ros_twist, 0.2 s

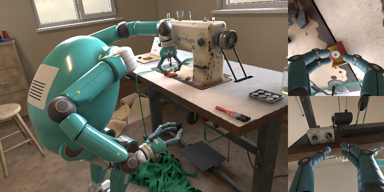R 94 -487 669, 97 -19 14, 19 98 0, 26, tips 0 -22 145, 12 21 147, -12 21 147. L 405 -245 784, 10 -3 -99, -61 79 -9, 28, tips 0 25 130, 12 -21 130, -12 -19 131. Base. Camera -509 -930 1150, 65 65 -40, 67 -73 -11

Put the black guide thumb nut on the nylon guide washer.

right_twist: {linear: {x: 0.000, y: 0.000, z: 0.000}, angular: {x: 0.00, y: 0.00, z: 0.00}}
right_gripper: {position: 0.026}
right_thumb: {thumb_x: 0.000, thumb_y: 0.000, thumb_z: 0.000}
right_index: {index_x: 0.000, index_y: 0.000, index_z: 0.000}
right_middle: {middle_x: 0.000, middle_y: 0.000, middle_z: 0.000}
left_twist: {linear: {x: -0.020, y: 0.004, z: 0.092}, angular: {x: -0.03, y: -0.13, z: 0.01}}
left_gripper: {position: 0.025}
left_thumb: {thumb_x: 0.000, thumb_y: -0.018, thumb_z: -0.002}
left_index: {index_x: 0.000, index_y: 0.000, index_z: 0.000}
left_middle: {middle_x: 0.000, middle_y: 0.000, middle_z: 0.000}
cmd_vel: {linear: {x: 0.000, y: 0.000}, angular: {z: 0.00}}
